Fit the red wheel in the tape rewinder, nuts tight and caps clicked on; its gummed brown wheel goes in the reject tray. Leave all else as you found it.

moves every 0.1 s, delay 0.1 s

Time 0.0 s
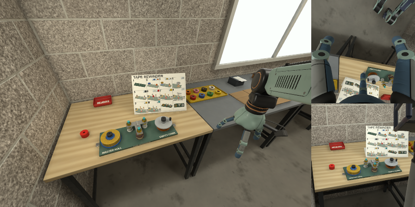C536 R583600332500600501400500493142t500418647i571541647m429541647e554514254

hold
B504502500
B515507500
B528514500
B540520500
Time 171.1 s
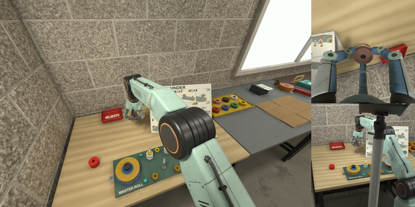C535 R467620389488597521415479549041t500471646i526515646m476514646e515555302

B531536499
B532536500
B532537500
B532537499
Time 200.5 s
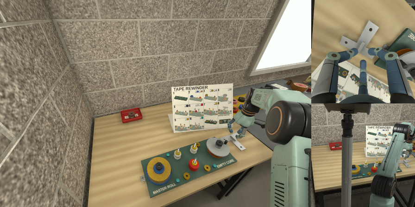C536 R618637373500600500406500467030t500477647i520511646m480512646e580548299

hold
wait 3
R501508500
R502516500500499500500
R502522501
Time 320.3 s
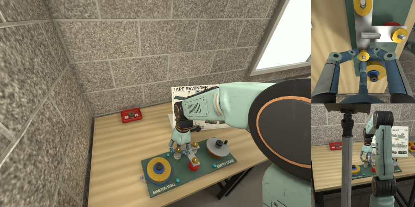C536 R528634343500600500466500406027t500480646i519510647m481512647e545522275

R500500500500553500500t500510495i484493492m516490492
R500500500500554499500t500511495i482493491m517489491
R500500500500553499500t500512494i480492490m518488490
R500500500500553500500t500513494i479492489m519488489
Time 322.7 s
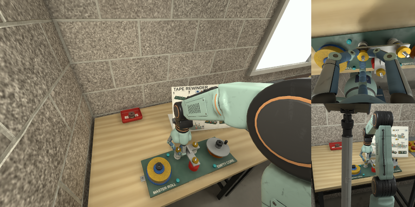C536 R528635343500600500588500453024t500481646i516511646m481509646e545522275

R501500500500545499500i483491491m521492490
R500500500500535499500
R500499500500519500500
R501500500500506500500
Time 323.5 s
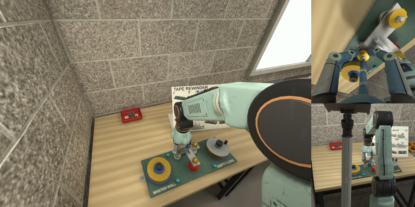C536 R528635343500600500543500410024t500481646i517510646m482511647e545522275

R500500500500483500500t500498500i502501500m498501500
R500500500500472500500t500496500i503501500m497502500
R500500500500460500500
R500500500500450500500
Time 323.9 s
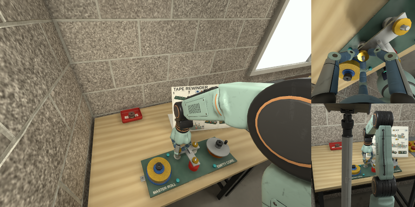C536 R528635343500600500571500429029t500478646i519511646m479512647e545522275

R500500500500447500500t500499500i502501500
R500500500500447501500t500498500
R500500500499447501500
R501500500500446500500t500498501
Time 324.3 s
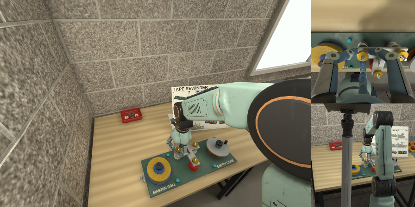C536 R528635343500600500600500492033t500476646i521512646m478513647e545522275

R500500500500446500500
R500500499500446500500
R500500500500446500500
R500500500499446501500
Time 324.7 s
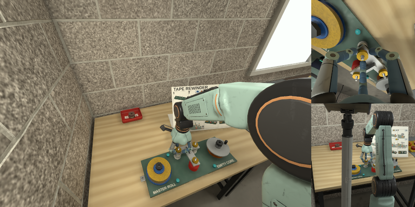C536 R528635343500600500567500574034t500474647i521512646m478513647e545522275

R500500500499446501500
R500500500500446500500
R500500500500447500500
R500500500500446500500
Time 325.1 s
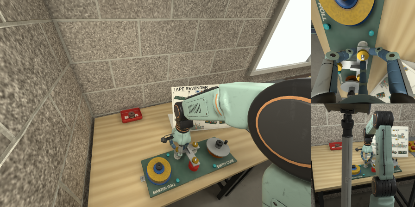C536 R528635343500600500491500600034t500474647i521512646m478513647e545522275

R500500500500446500500
R500500500500446500500
R500500500500446500500
R500500500499447500500
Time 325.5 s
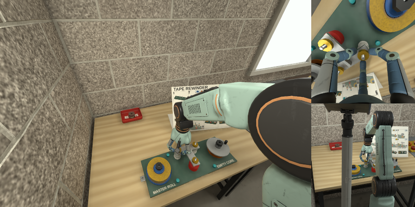C536 R528635343500600500428500569034t500474647i521512646m478513647e545522275

R500500500499447500500
R500500500500447501500
R500500500500446501500
R500500500500446500500
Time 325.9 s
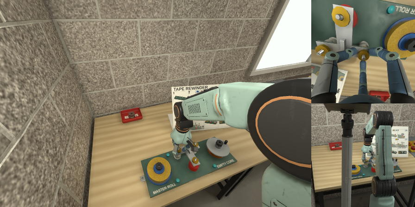C536 R528635343500600500401500485034t500474647i521512646m478513647e545522275

R500500500500446500500
R500500500500447500500
R500500500500446500500
R500500500500447500500
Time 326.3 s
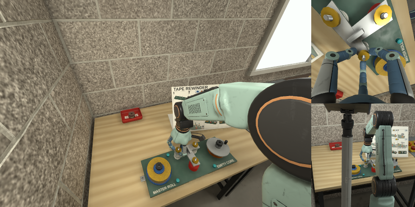C536 R528635343500600500444500417034t500474647i521512646m478513647e545522275

R500500500500455500500
R500500500500466500500
R500500500500481500500
hold
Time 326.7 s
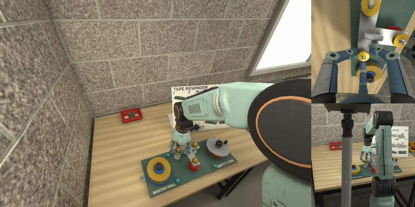C536 R528635343500600500501500400034t500474647i521512646m478513647e545522275

hold
Rt500506500i497498501m505497500
R500500500500502500500
R500500500500505500500t500506500i496498501m505497500
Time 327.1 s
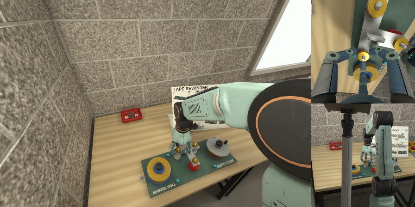C536 R528635343500600500503500400033t500475647i521512646m478512647e545522275

R500500500500510500500t500506500i495497500m501500500
R500500500500520500500t500502499i498499499m503498499
R500500500500529500500t500507497i491495495m510493495
R500500500500540500500t500511495i485492492m516490492
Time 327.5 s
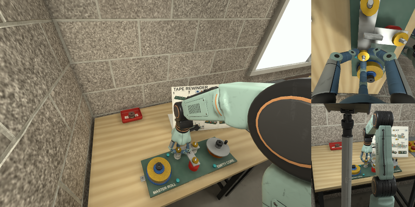C536 R528635343500600500480500402026t500480647i519510648m481512648e545522275

R500500500500549500500t500511495m515490492
R500500500500553500500t500512494i484492492m515490492
R500500500500554500500t500513494i482491491m517489491
R500500500500553500500t500514493i480490489m518488489
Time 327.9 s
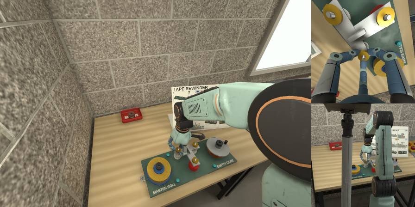C536 R528635343500600500426500433024t500481647i518510647m482511647e545522275

R500500500500553499500t500515493i479490489m519487489
R500500501500553499500
R499500501500553500500
R500500501500554500500
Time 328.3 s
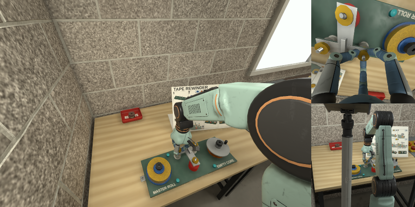C535 R528635343500600500402500518023t500481646i518510647m483510647e545522275

R500500501500554500500
R500500501501553500500
R500500501501553499500
R500499502500553499500
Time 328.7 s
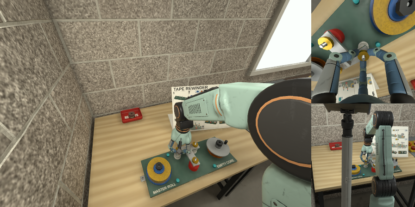C535 R528635343500600500437500578023t500481647i518510647m483510647e545522275

R500499502500554500500
R500500501501554500500
R501500501501554500500
R501500501500554500500
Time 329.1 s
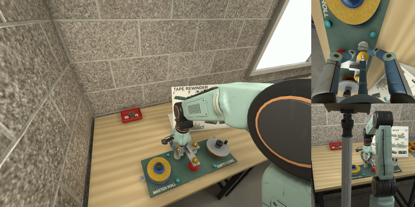C535 R528635343500600500513500599023t500481647i517509647m482509647e545522275

R501500501500553500500
R501500501500553499500
R501500501500553499500
R501500501500553500500
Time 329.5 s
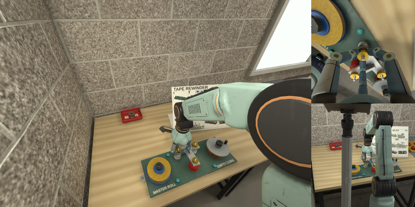C535 R528635343500600500581500558023t500480647i517509646m482509647e545522275

R501500501501553500500
R501500501501554499500
R501500500500554499500t500516492i482491490m520490489
R501500500500553500500
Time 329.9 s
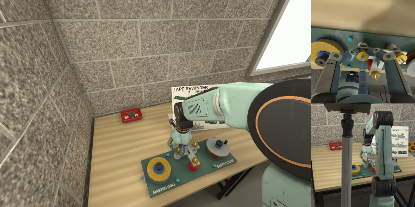C535 R528635343500600500596500471023t500481647i516510646m481509647e545522275

R501500500500552500500
R501500500500545499500
R500500500500534499500
R500500500500519500500
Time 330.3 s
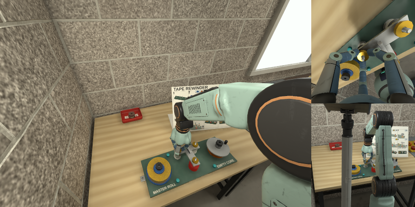C536 R528635343500600500558500419023t500481647i516510646m482509647e545522275

Rt500513493i485491491m517490491
Rt500511495i488492493m514492493
hold
Rt500508496i490494495m511494495
R501500500500498500500t500503499i496498499m504498499
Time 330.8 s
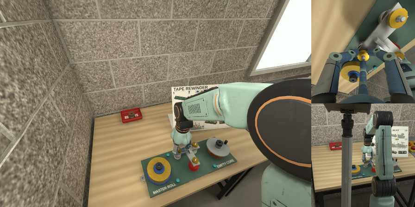C536 R528635343500600500544500410024t500481646i517510646m482510647e545522275

R500500500500494500500t500499500i501501500m499501500
R500500500500484500500t500497500i503502500m498502500
R500500500500473500500t500496500i504502500m497503500
R500500500500462500500
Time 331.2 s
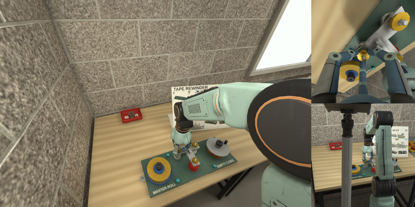C536 R528635343500600500555500416028t500479647i518511647m480510647e545522275

R500500500500453500500
R500500500500449500500t500499500
R500500500500449501500t500499500
R500500500500449501500
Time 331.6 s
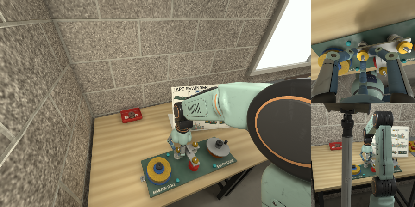C536 R528635343500600500597500477034t500476647i521513647m478513647e545522275

R500500500500449500500m500500499
R500500500500448500500
R500500500500449500500
R501500500500449500500
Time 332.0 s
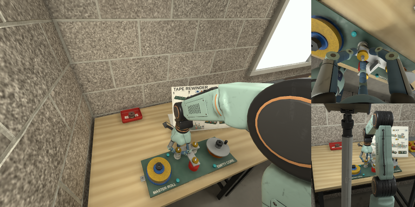C536 R528635343500600500585500553034t500475647i521513647m478512646e545522275

R500500500499449501500
R500500500499449501500
R500500500500449500500
R500500500500448500500
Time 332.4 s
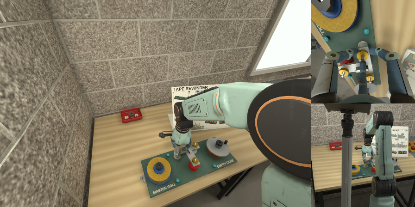C536 R528635343500600500533500594034t500475647i521513647m478513646e545522275

R500500500500449500500
R500500500500449500500
R500500500500449500500
R500500500500449500500
